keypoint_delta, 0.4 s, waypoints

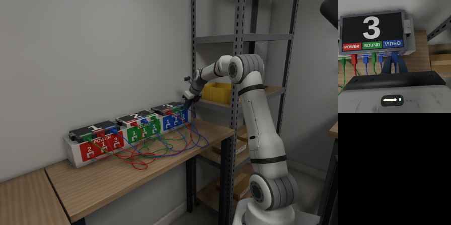R 88 350 1149, -35 85 39, 74 0 67, 18. Camera 481, -1 31 95, 100 5 0

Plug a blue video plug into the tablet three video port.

R494502507511498513485498490
